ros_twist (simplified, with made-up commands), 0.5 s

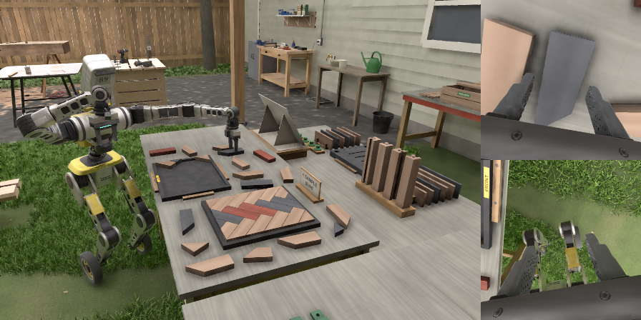R 381 -131 237, 0 0 -100, 0 -100 0, 60. L 516 526 36, 0 0 -100, 91 -41 0, 65. Base. Camera 1727 -748 749, -61 68 -41, 74 67 -1

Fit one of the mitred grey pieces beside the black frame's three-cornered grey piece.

right_twist: {linear: {x: 0.000, y: 0.000, z: 0.000}, angular: {x: 0.00, y: 0.00, z: 0.00}}
right_gripper: {position: 0.060}
left_twist: {linear: {x: 0.000, y: 0.000, z: -0.007}, angular: {x: 0.00, y: 0.00, z: 0.02}}
left_gripper: {position: 0.038}
cmd_vel: {linear: {x: 0.000, y: 0.000}, angular: {z: 0.000}}
